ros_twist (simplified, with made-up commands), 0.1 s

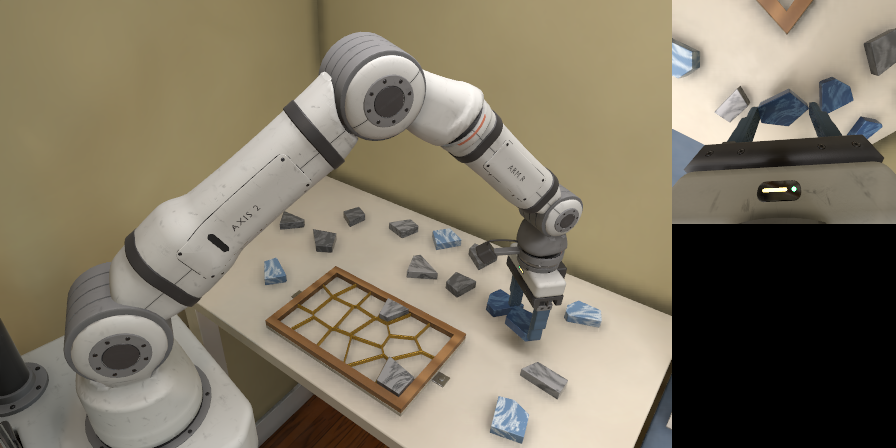R 640 -206 62, 1 0 -100, 54 84 0, 71. Camera -22 -525 729, 51 64 -57, 77 -64 -3

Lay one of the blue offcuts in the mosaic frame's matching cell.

twist: {linear: {x: -0.131, y: 0.145, z: 0.003}, angular: {x: -0.03, y: -0.03, z: -1.60}}
gripper: {position: 0.062}
